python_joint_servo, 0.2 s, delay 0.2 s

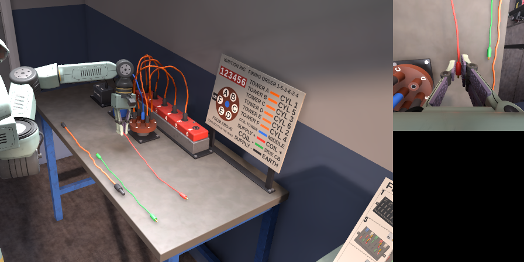R joints -80 105 86 93 60 97 71, 644 226 85, -14 -23 -96, -99 -4 16, 11. Torso joints 604. Base. Camera 126 -1114 909, 47 73 -50, 86 -51 7
arm.servo_j([-1.393, 1.825, 1.506, 1.626, 1.053, 1.701, 1.238])
arm.gripper.move(0.011)
torso.move(0.604)
base.move(0.000, 0.000, 0.000)

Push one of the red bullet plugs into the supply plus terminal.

arm.servo_j([-1.527, 1.784, 1.571, 1.331, 0.688, 1.923, 1.470])
arm.gripper.move(0.000)
torso.move(0.603)
